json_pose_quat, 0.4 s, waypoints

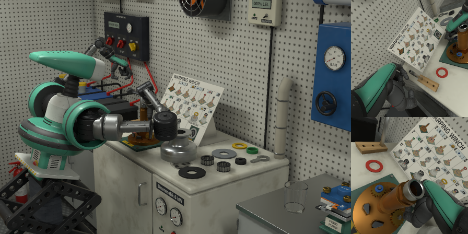R 509 -43 896, -6 -2 -100, 93 36 -6, 8, tips 18 31 106, 18 62 108, 7 45 63, -10 43 56, -22 42 51. L 521 291 1054, 0 0 -100, -86 51 0, 18, tips 17 -23 106, 17 -70 108, 6 -44 74, -10 -40 66, -22 -39 59. Base. Camera -666 -1875 1595, 55 78 -29, 82 -58 0
{"right": {"position": [0.509, -0.043, 0.896], "rotation": [0.020, -0.566, -0.824, 0.023], "gripper": 0.008, "thumb": [0.018, 0.031, 0.106], "index": [0.018, 0.062, 0.108], "middle": [0.007, 0.045, 0.063], "ring": [-0.010, 0.043, 0.056], "little": [-0.022, 0.042, 0.051]}, "left": {"position": [0.521, 0.291, 1.054], "rotation": [0.000, 0.497, -0.868, -0.001], "gripper": 0.018, "thumb": [0.017, -0.023, 0.106], "index": [0.017, -0.070, 0.108], "middle": [0.006, -0.044, 0.074], "ring": [-0.010, -0.040, 0.066], "little": [-0.022, -0.039, 0.059]}, "base": [0.000, 0.000, 0.000]}

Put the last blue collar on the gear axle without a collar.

{"right": {"position": [0.472, -0.054, 0.885], "rotation": [-0.007, -0.575, -0.818, 0.002], "gripper": 0.000, "thumb": [0.018, 0.033, 0.104], "index": [0.019, 0.058, 0.106], "little": [-0.021, 0.041, 0.051]}, "left": {"gripper": 0.019, "middle": [0.006, -0.043, 0.073], "little": [-0.021, -0.039, 0.059]}, "base": [0.000, 0.001, 0.000]}
